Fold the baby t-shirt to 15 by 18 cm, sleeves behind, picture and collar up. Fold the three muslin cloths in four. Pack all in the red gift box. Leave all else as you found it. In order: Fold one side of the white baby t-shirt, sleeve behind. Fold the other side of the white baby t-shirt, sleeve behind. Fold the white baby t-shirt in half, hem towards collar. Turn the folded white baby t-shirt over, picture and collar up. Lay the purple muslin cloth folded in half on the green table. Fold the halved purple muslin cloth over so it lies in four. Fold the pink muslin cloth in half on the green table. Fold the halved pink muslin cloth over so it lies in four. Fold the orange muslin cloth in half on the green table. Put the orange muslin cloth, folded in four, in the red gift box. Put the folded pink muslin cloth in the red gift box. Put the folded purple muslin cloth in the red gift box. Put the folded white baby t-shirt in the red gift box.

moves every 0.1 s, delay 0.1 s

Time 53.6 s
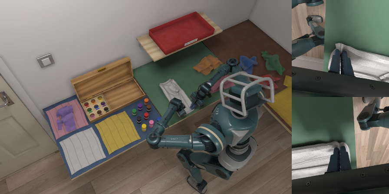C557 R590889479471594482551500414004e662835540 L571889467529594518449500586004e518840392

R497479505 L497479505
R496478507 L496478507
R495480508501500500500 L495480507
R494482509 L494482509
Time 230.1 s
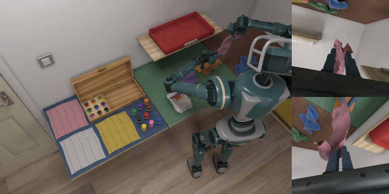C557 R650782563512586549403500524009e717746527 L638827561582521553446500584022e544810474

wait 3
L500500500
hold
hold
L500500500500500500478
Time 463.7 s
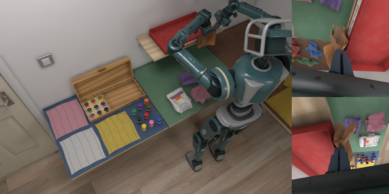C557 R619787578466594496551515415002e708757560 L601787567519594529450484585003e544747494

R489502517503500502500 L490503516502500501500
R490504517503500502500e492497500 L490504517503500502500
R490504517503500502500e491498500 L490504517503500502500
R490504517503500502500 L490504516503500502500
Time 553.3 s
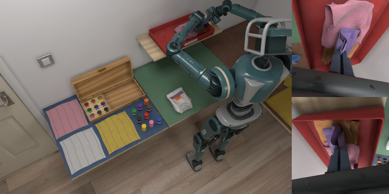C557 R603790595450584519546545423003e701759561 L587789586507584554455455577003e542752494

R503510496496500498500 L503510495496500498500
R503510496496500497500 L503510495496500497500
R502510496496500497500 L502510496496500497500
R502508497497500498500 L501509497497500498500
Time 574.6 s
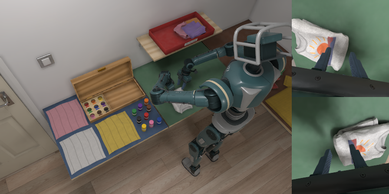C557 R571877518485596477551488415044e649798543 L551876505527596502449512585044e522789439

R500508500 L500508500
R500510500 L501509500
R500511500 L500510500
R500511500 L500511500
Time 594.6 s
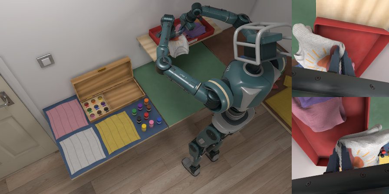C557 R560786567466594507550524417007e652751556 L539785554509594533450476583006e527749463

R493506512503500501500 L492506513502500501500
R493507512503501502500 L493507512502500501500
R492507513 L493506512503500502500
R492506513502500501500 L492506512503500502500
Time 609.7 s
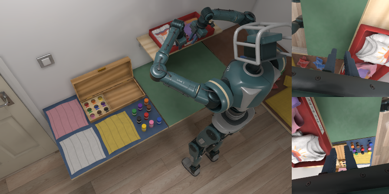C557 R576779539474596495551509415020e661749559 L555778527517596520449491585019e519747449

hold
R505501497499500500540 L501501494499500500540
R511502494499500499540 L502502488499500499540
R517504490499500499540 L504504482499500499540
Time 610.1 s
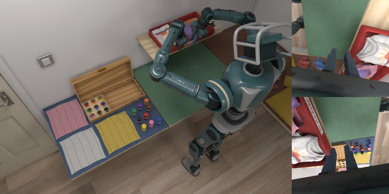C557 R577779538474596494551509414025e661749559 L556779525517597519449492585025e519747449

R521505488498500499540 L505505479498500499540
R524506489498500499540 L504506477498500499540
R524506490498500498540 L504507478498500499540
R523506490498500498540 L504507478498500499540e495501483
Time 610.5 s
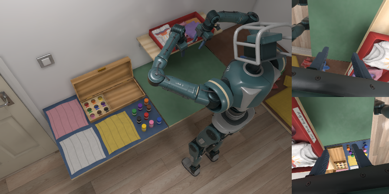C557 R586781534476597492551506414061e667751561 L557781516518597518449494586061e517749443

R522507490499500498540e517501503 L503507479498500500540
R523508492499500499535 L503508479498500500536
R523508493499500499500 L503509480
R523508493 L502509481
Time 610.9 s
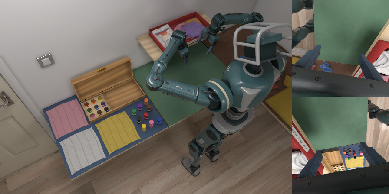C557 R596784530477597491551504414097e675753562 L559784507519597515448497586097e515750436

R523509493499500498500 L502509481498500500500
R523510494 L502510481
R523511495 L502511482498500500500
R523512495500500498500 L502511482
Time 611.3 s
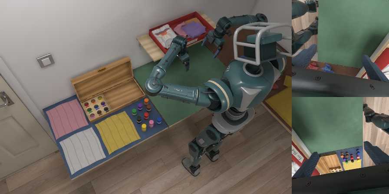C557 R606788527479597490551502414110e683755563 L559788499518597513448498586110e513752429

R523512495 L501511483499500500500
R523513496500499498500 L501512483498500500500
R522513498 L501513484
R517510499499500499500 L501510488
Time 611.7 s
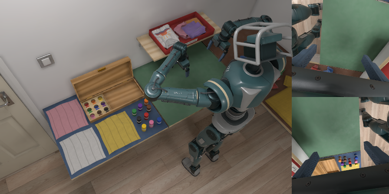C557 R616794525481598490552501414110e692758562 L560794492518598511448500586110e512754423

R512507499 L500507492499500501500
R506504499500500499500 L500504496
hold
hold
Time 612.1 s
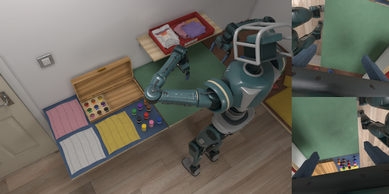C557 R620796525482598489551500414110e697760561 L560796489517598511448500586110e512756420

hold
hold
hold
hold
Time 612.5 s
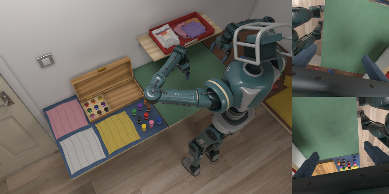C557 R620796525482598489551500414110e697759561 L560796489517598510448500586110e512756420

hold
hold
hold
hold
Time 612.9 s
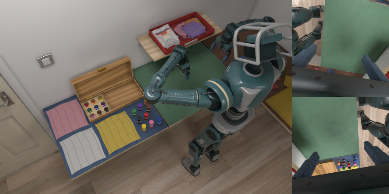C557 R620796525482598489551500414110e697759561 L560796489517598510448500586110e512756420

done
